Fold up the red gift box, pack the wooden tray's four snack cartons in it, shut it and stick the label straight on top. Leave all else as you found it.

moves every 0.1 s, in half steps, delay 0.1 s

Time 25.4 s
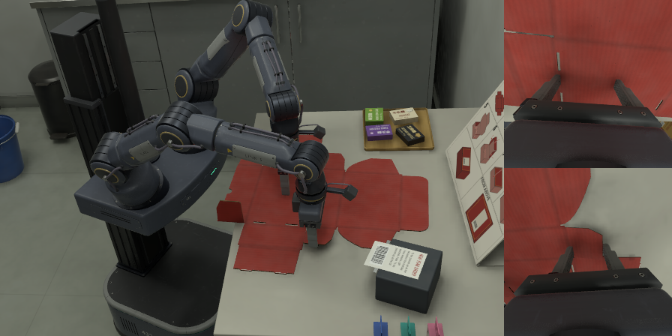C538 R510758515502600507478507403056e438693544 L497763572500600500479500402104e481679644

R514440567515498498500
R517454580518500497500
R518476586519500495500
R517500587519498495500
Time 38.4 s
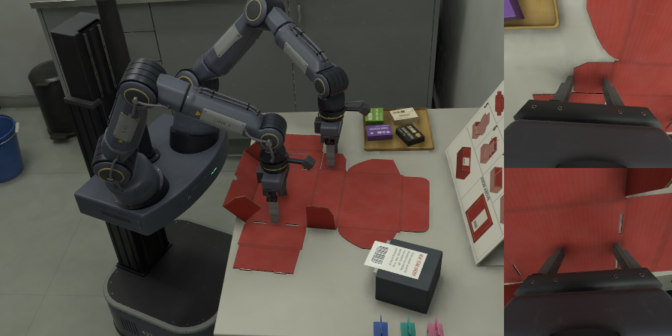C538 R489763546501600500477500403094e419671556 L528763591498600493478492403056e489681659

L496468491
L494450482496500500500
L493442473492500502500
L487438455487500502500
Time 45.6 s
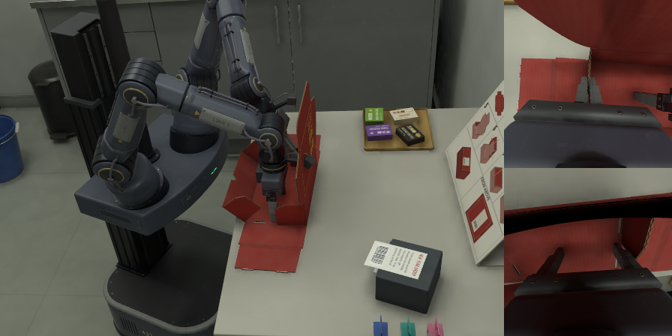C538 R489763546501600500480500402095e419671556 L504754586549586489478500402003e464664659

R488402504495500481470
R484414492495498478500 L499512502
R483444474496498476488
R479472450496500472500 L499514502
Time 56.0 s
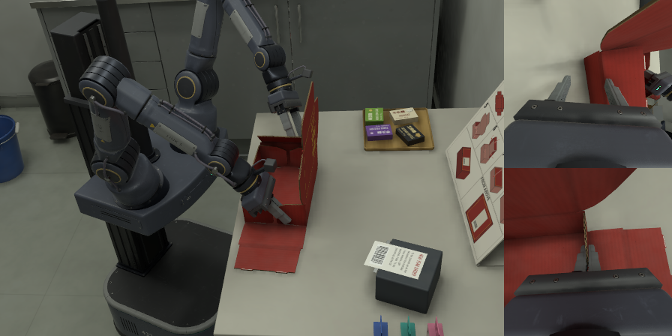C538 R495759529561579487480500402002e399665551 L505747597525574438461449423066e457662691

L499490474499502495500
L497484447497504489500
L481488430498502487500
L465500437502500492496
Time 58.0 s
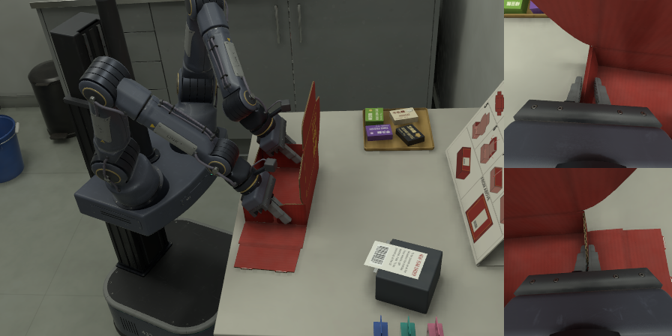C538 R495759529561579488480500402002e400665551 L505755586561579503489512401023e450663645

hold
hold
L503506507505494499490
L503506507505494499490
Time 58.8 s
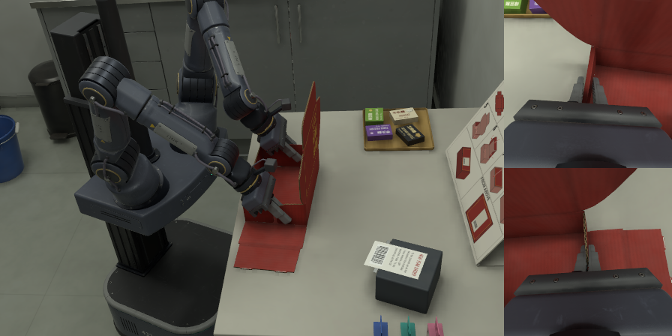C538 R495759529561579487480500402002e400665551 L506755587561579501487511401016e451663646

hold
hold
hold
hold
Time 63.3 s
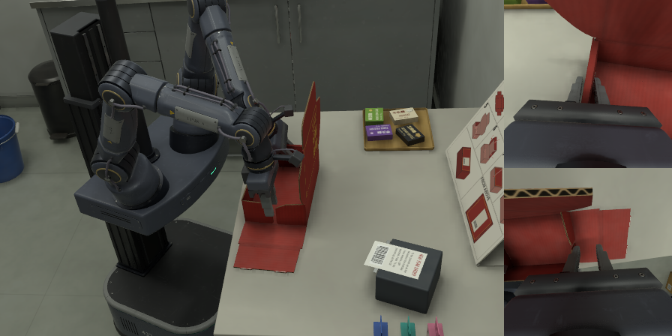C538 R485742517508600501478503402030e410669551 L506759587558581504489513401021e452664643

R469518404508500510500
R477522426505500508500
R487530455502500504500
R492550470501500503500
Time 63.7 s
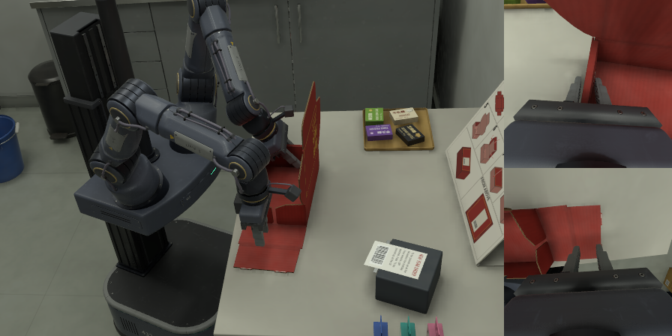C538 R479746500502600507478507403030e415676542 L506760587558581504488513402025e452664643

R496572476
R498580485
R500568500
R503544514
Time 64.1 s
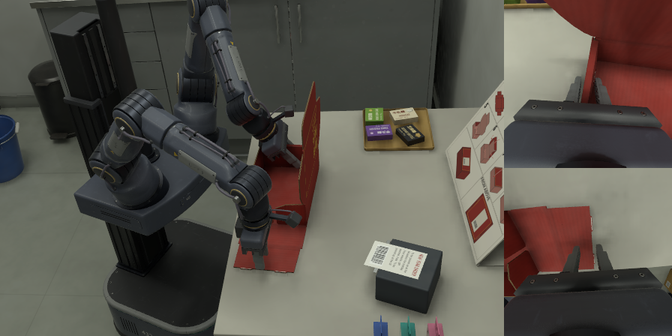C538 R478760496501600507478507403030e418680538 L505760587558581504488513402025e452664643

R505520522
R506502518
R503502514
R503496514503498499500
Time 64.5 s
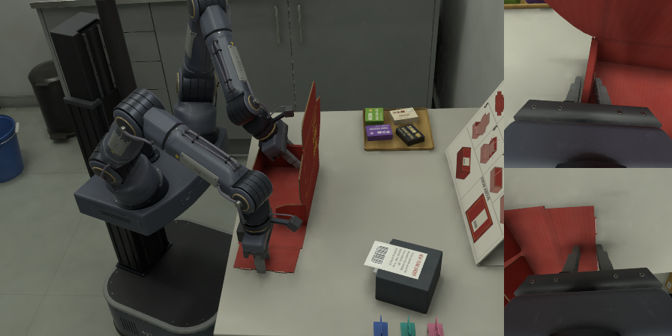C538 R478763498502600506478506403031e418680538 L505760587558581504488513402025e452664643

R503482514507498500500
R504468516510500499500
R506458520513500498500
R508452530515500498500
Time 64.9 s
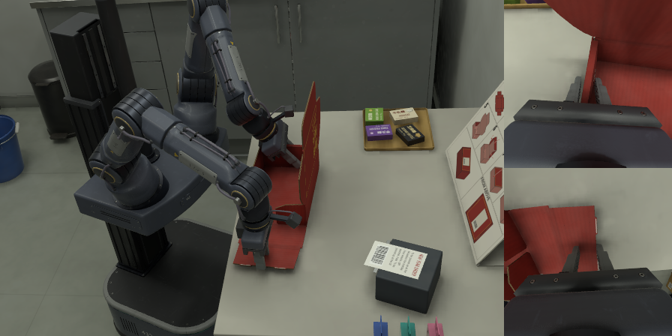C538 R479759498502600508478509403032e418680538 L505760587558581504488513402025e452664644

R511446544518498497500
R513446559519498495500
R518452574522498495500
R518468579521500496500
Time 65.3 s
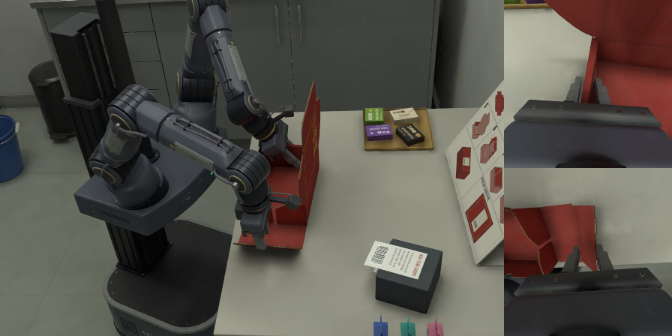C538 R480748505505598518478518404031e416678539 L505760587558581504488513402025e452664643

R518486571518500497500
R513496552513500498500
R507502527508498498500
hold
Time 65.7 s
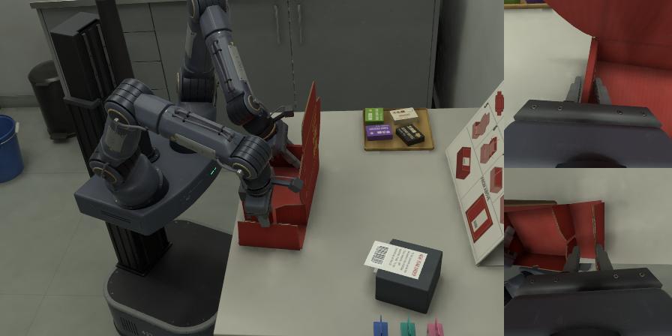C538 R483745517506596527479528406030e414675542 L505760587558581504488513402025e452664643

R502500501503500499500
hold
hold
R494498468500500500484 L506520501
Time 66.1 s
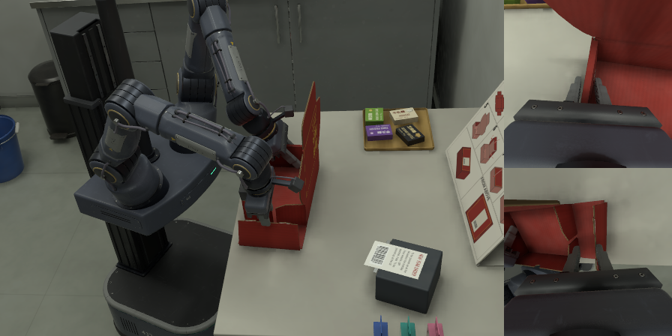C538 R483745518506596528479529407030e414676541 L505760587558581504488513402025e452664643

R488494434496500500476 L506514501
R481500407488500500500 L506512501
R480508402482500499470
R481522407478500498500 L503516502500496493500
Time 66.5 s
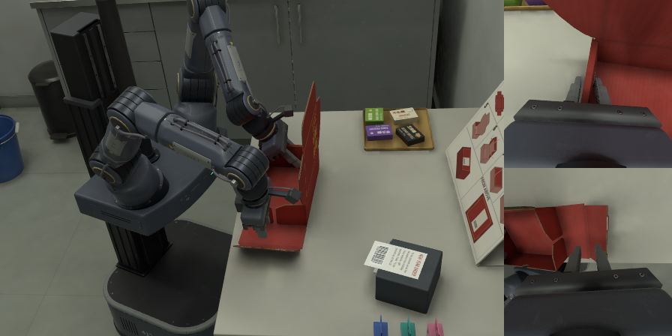C538 R480744504506597524479524405019e415678538 L506759587559581504488513402025e452664643

R487536429478500498500
R494556459481500500500
R498570485488502500500
R502566515499500497500
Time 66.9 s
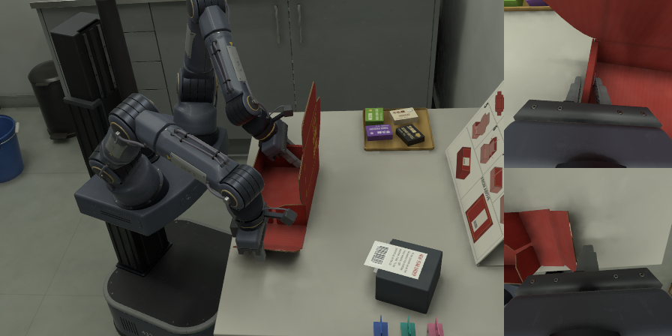C538 R478753491507599510479512403000e416681535 L506759587560580504489513401025e452664643

R506554536509500496500
R513530557522498495500
R515512565532498494500
R514502562535498493500
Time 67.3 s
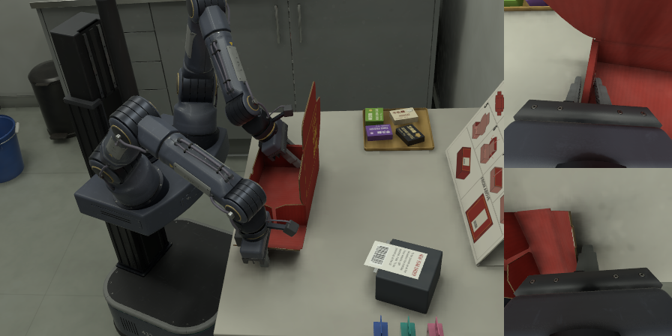C538 R480763499510598520480522404000e416682534 L506759587560580504489513401025e452664643

R511498551532498494500
R507486535524498491500
R504472524514500488514
R508460519510500480500
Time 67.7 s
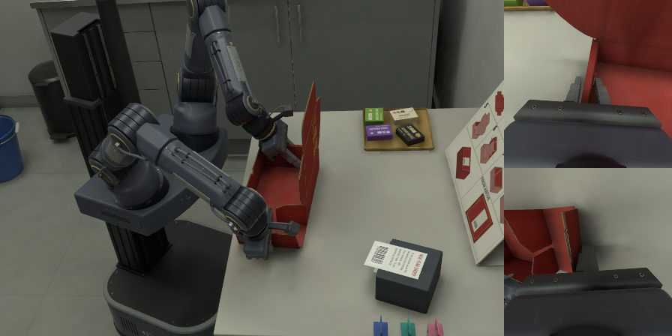C538 R482761508515591539483541411000e415684531 L506759587560580504489513401025e452664643

R512454519509498473535
R517454522511496469500
R522460530512494468540
R525472536507496469536
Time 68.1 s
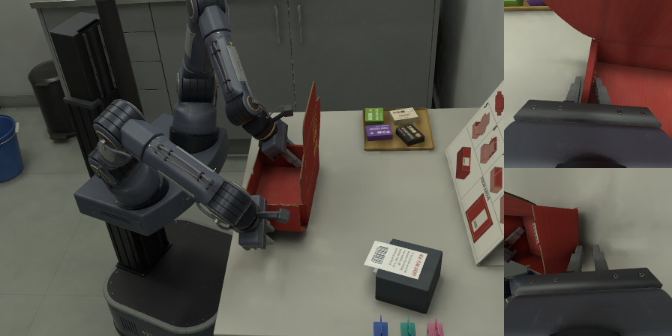C538 R484752510530584545492549413027e408681531 L506759587560580504489513401025e452664643

R527478540501498471531
R528482543499498474500
R524488538496500479500
R515494525
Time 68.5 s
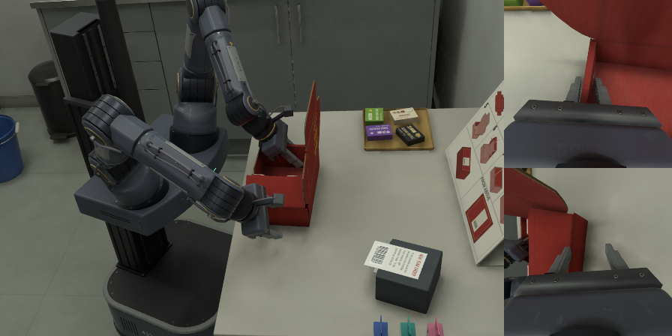C538 R489747518544576548505552414066e403678532 L506759587559580504489513401025e452664643

hold
R501500503
hold
hold
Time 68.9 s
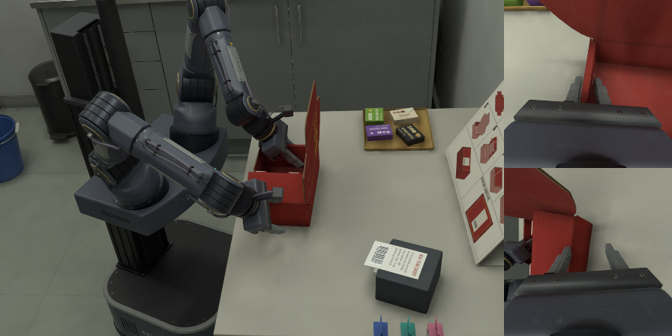C538 R490747520547575547506550414066e401677533 L506759587559580504489513401025e452664643

R513492522499498495500
R524484542499496490500
R521486559497496489500
R507496562497498493497
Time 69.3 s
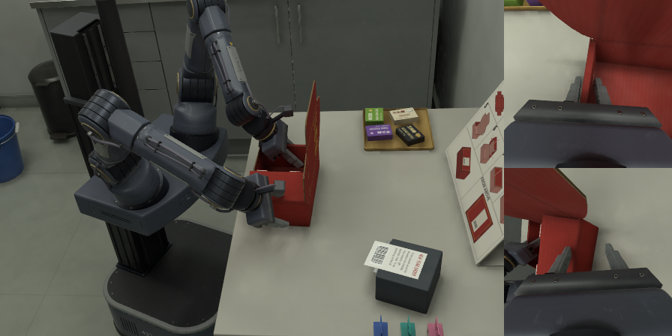C538 R493745525549573547509550414065e401676534 L506759587559580505490513401025e452664643

R497510559492502498500
R493516547484508500492
R495520527475514503500
R501520510471516506486
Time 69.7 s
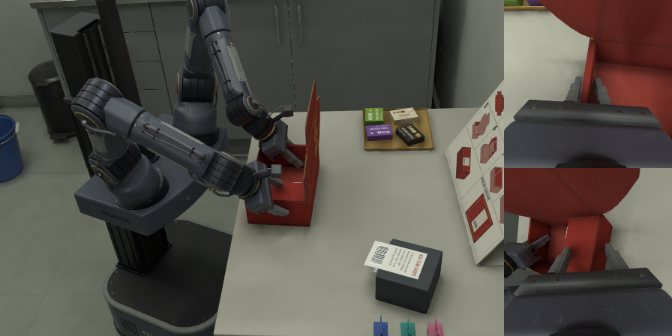C538 R492747535552576540507543410060e397671539 L506759587560580504490513401025e452664643

R504520498468518506500
R504524498470518508490
R506526494468518506490
R505530496470518508490
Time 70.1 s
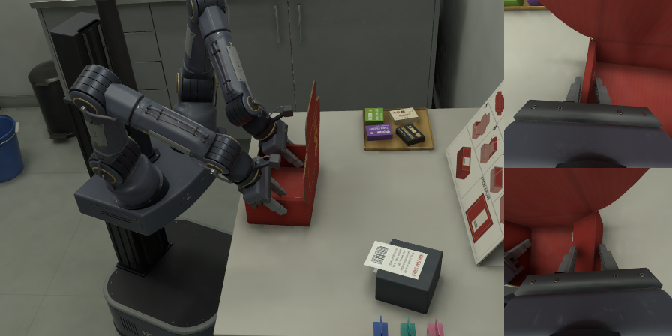C538 R493751534552584515494521403042e395667546 L506759587560580505490513401025e452664643

R506526490470520503500
R509524489471518499496 L502516501
R512516479471518494500
R511510474472518492500
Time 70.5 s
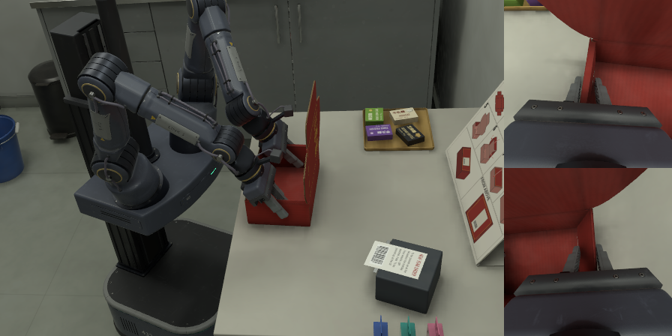C538 R494755532552585490481500402030e399664554 L506759587560580504490513401025e452664643

R509506473475516492500
R507502476481512493500
R507502481489508496495
R504500486495504497490
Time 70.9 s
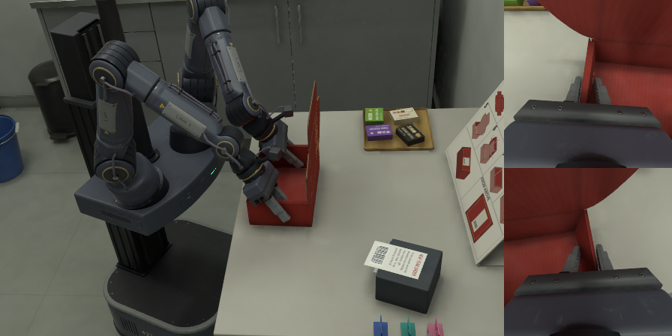C538 R496756529555579474472488405029e404662563 L506759587560580505490513401025e452664642

R503502488497502498490
R502502492496504500490
R502502492496504500490
R503502495496504500490
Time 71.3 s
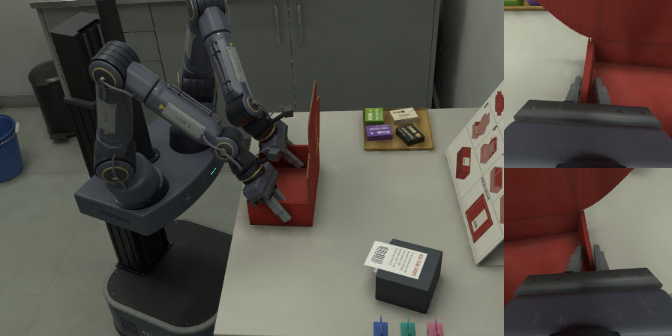C538 R496756529556579474473488405021e404662563 L506759587560580505490514401025e452664642

R503502495496506500490
R503502495495506501490
R503504495495506501491
R503504495495508501491
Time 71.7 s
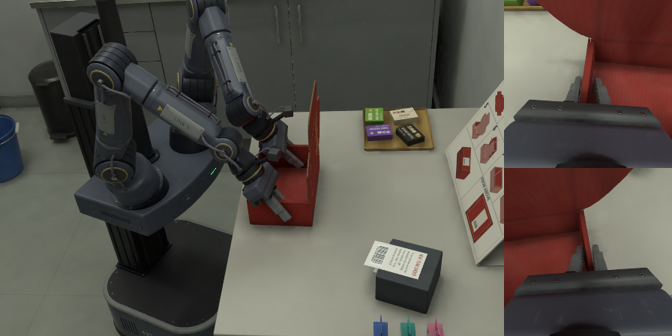C538 R496755529556579476474489404017e403662562 L506759587560580505490513401025e452664642

R503504495493508500492
R503504495493508500492
hold
hold
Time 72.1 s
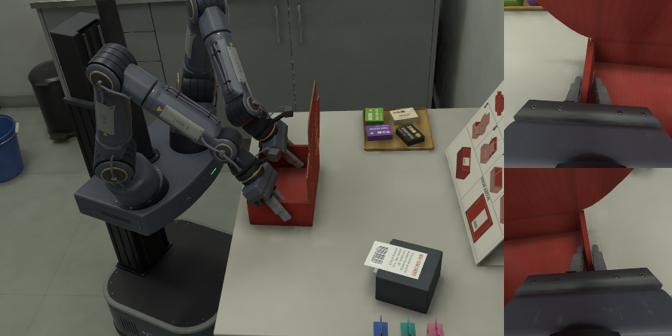C538 R495756528556579476475489404016e403662561 L506759587560580505490513401025e452664642

R505504496
hold
hold
hold
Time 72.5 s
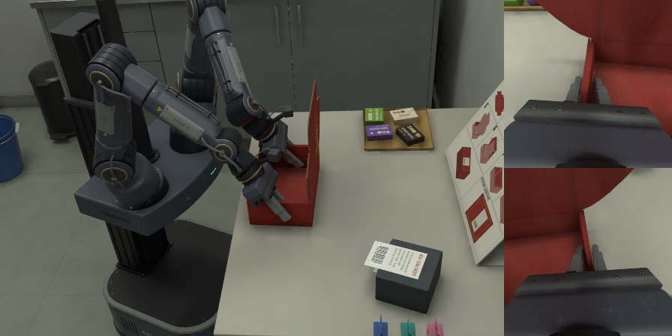C538 R495756528556579476475489404016e403662561 L506759587560580505490513401025e452664642

R505506496494510499507
R505510496
R505516496
R505522496
R505530496
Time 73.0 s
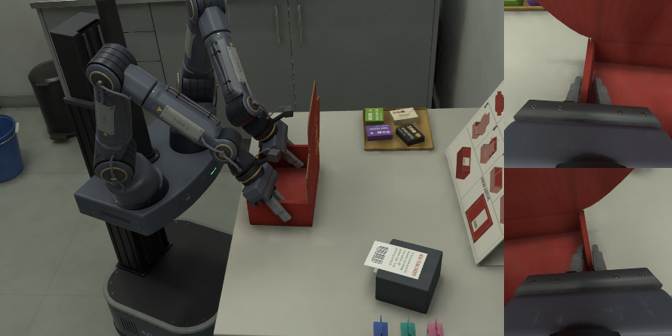C538 R495756528556579476474489404017e403662561 L506759587560580505490513401025e452664642

R505540496497506501507
R504548498
R501548498498506503507
R501546498
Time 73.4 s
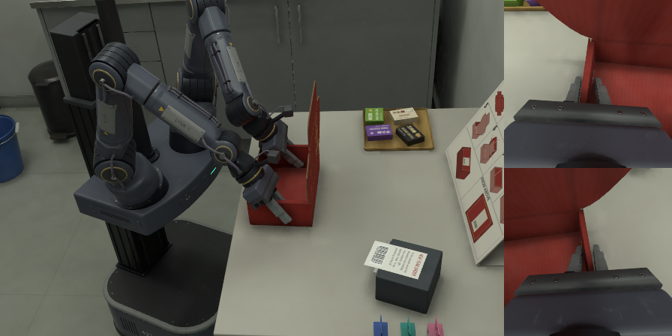C538 R496757528557578475474488404020e405663562 L506759587560580505490513401025e452664642

R503544499
hold
R504540498497506498510
R504538498497506498504
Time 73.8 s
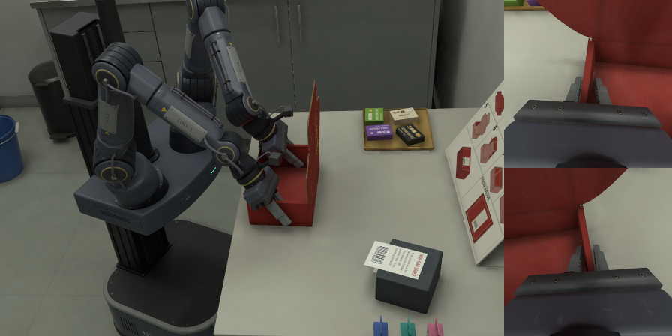C538 R495759528555580474473487404021e406663562 L506759587560580505490513401025e452664642

R505532499498506496497
hold
R507532500497504493500
hold
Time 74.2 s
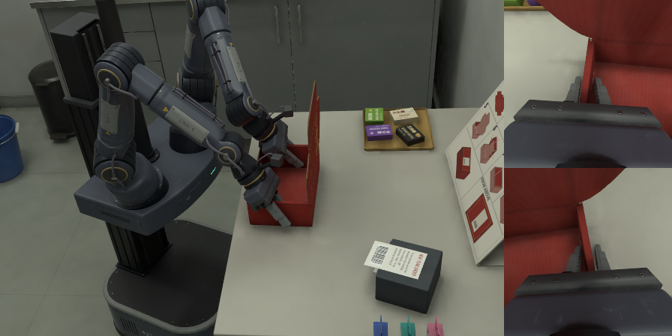C538 R495760528553581474473487405025e407663562 L506759587560580505490513401025e452665642

R507532500497504493497
hold
hold
hold
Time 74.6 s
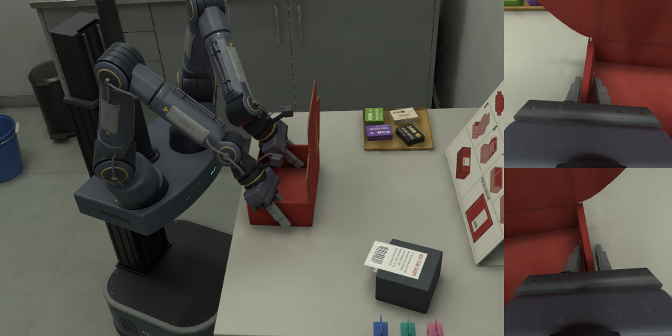C538 R495760528553581474473486405026e407663563 L506759587560580505490513401025e452664642

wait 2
R507516500497504493505 L502508504499500495505
R507500500 L500496504
R504488500502504501500 L497468505
R500476500505502510500 L491440507
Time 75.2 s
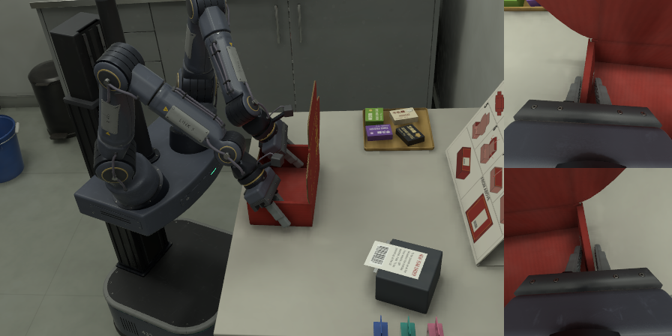C538 R495759528552581474473487405029e406663563 L506759587560580505490513401025e451664643

R493462500511500521500 L488420509
R488452504515496525500 L486422515499500502500
R487450506517496529500 L489438526499500506500
R485448505518496532503 L493456543496498511500
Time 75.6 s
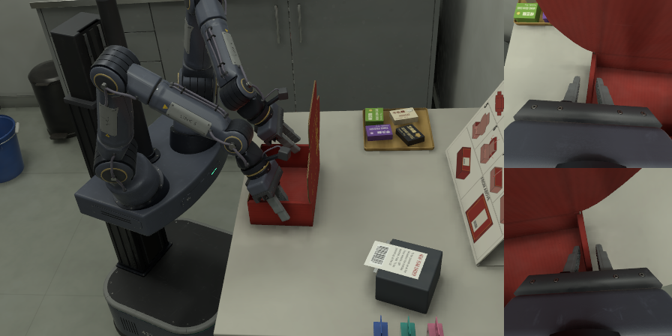C538 R495753529541589480475490404030e404663559 L504745589561579504490513401030e449661652

R481446500518494532500 L497472563495496516500
R475446492516494528508 L501482580492496521500
R465452477512496519500 L502492590491496523500
R459456464508498510509 L507496593490496524503
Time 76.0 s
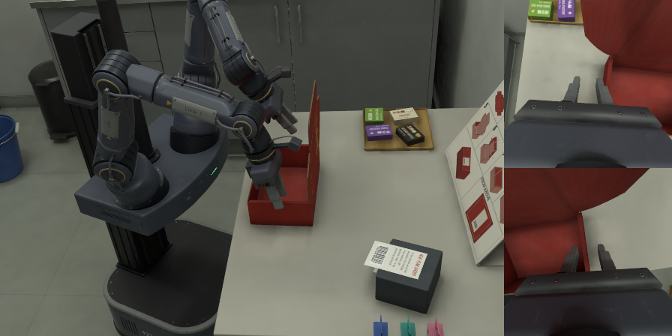C538 R491742528522597493480497402038e406665557 L503738600552585502491508401030e450659668

R449460441503500502500 L518500583492496521500
R443462428500500496508 L533500569494496517506
R440462422499500490500 L551502552497494512500
R440464424497500489505 L566500537499492506506
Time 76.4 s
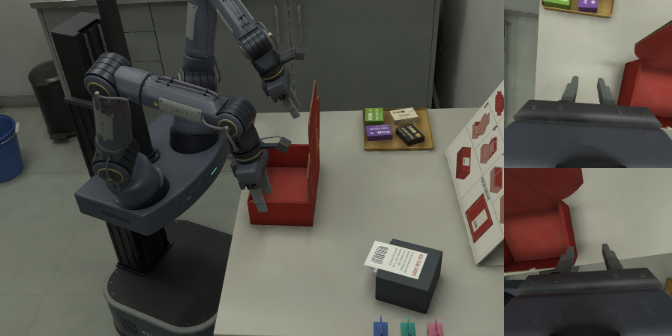C538 R481733517519598496481500402055e401664554 L507738617539592498493501400036e450659684

R449470434498500492500 L587502527499492502500
R461478453499500495500 L600502520500492500505
R478488475 L610504519500490500500
R491494492 L610502519500490500506
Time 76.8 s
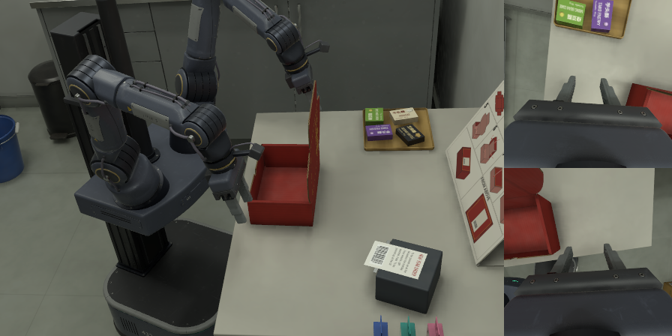C538 R471727504525597496481500402060e393664551 L524738623536593499498500400047e454660679

L611502520498490499500
L611502520499492497506
L611502518501492498500
L609504517501490498505
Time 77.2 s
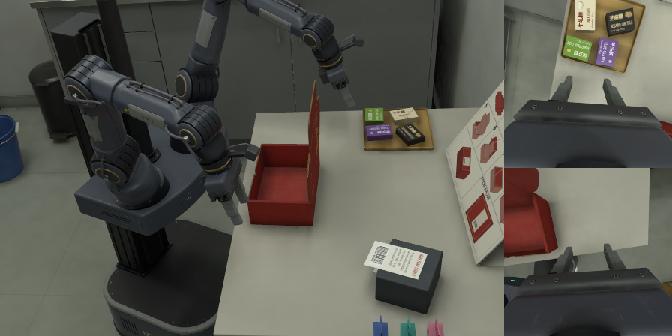C538 R470727503525597495481500402060e392664551 L547738627535594501505500400059e464663670

L606508517498490499500
L605514519498492499500
L593524516
L578534514501496498500
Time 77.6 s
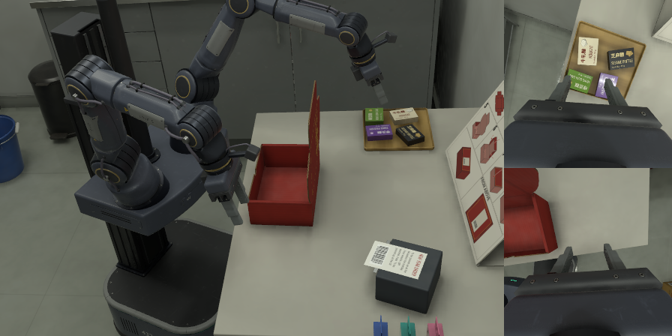C538 R470727503525597495481500402060e392664551 L569740630535594504511500401064e479672661

L558540512
L544538508
L525526506
hold
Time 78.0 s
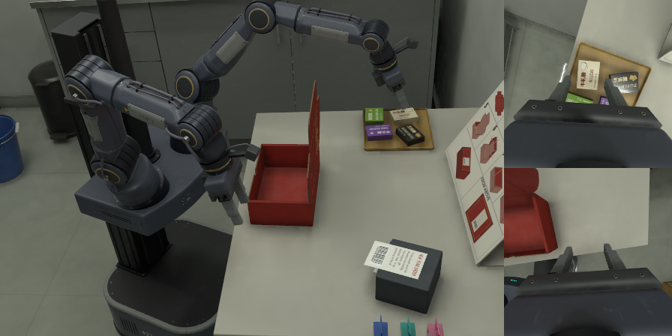C538 R470727503525597495481500402060e392664552 L583748633535594505513500401064e490682657

hold
hold
hold
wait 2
L498498499
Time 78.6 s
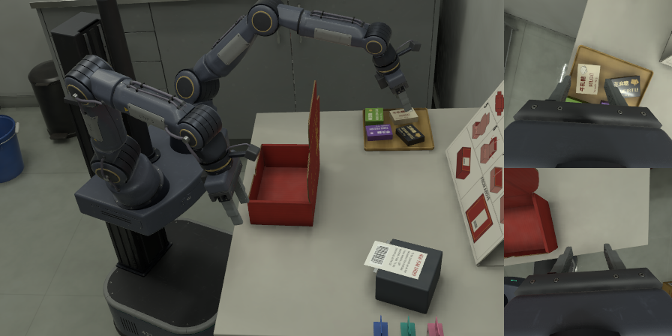C538 R470727503525597495481500402060e392664551 L584749633536593505513500401064e490683657

hold
hold
hold
L498514503
L498530503500502500500
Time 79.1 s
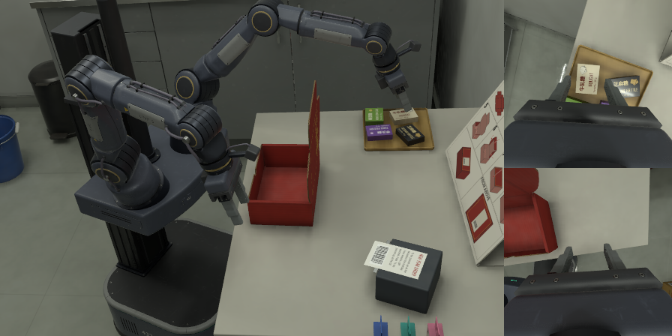C538 R470727503525597495481500402060e392664551 L584749632536593505513500401064e491683657

L500538504
L499532502
L498530503
L496526502
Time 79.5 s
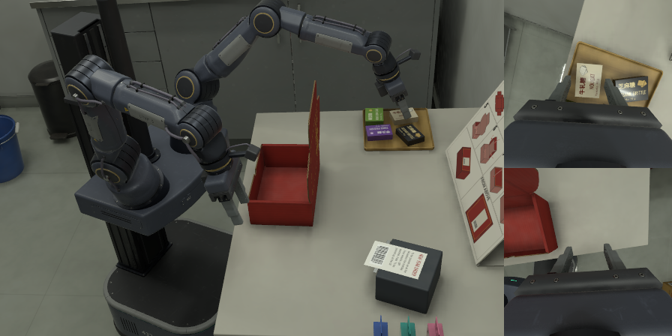C538 R470727503525597495481500402060e392664551 L584756633535593504512500401064e492684657

L499516502
hold
hold
L497498501498500499497
hold
